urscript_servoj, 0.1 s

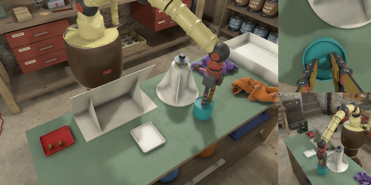R joints -21 55 17 47 0 59 0, 774 288 887, 0 0 -100, -36 93 0, 26. Torso joints 257. Camera 1241 -362 1637, -63 36 -68, 51 86 -2
servoj([-0.3689, 0.9667, 0.3018, 0.8276, -0.0014, 1.0376, -0.0022])
rq_move(205)
set_torso([0.257])

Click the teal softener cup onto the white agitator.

servoj([-0.3711, 0.9186, 0.2933, 0.8487, -0.0013, 1.0733, 0.0000])
rq_move(255)
